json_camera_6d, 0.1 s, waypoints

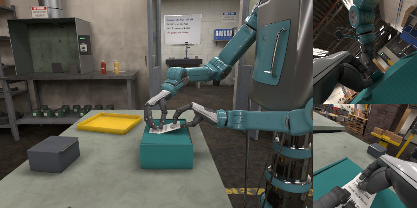R 4 80 773, 10 98 -18, -97 6 -22, 4, tips 15 37 124, 21 57 125, 4 55 125. L 77 69 776, -84 52 17, 54 82 19, 8, tips 16 -34 123, 21 -57 124, 4 -58 124. Base. Camera 370, -2 -97 -25
{"right": {"position": [0.004, 0.080, 0.773], "rotation": [0.204, -0.201, -0.958, -0.974, 0.056, -0.219], "gripper": 0.004, "thumb": [0.015, 0.037, 0.124], "index": [0.021, 0.057, 0.125], "middle": [0.004, 0.055, 0.125]}, "left": {"position": [0.077, 0.069, 0.776], "rotation": [0.038, -0.248, 0.968, 0.544, 0.818, 0.188], "gripper": 0.008, "thumb": [0.016, -0.034, 0.123], "index": [0.021, -0.057, 0.124], "middle": [0.004, -0.058, 0.124]}, "base": [0.000, 0.000, 0.000]}

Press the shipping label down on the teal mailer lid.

{"right": {"position": [0.007, 0.089, 0.778], "rotation": [0.204, -0.200, -0.958, -0.972, 0.076, -0.223], "gripper": 0.013, "thumb": [0.015, 0.037, 0.124], "index": [0.021, 0.056, 0.125], "middle": [0.003, 0.073, 0.131]}, "left": {"position": [0.087, 0.069, 0.776], "rotation": [0.040, -0.249, 0.968, 0.546, 0.817, 0.187], "gripper": 0.005, "thumb": [0.015, -0.038, 0.122], "index": [0.021, -0.057, 0.124], "middle": [0.004, -0.057, 0.124]}, "base": [0.000, 0.000, 0.000]}
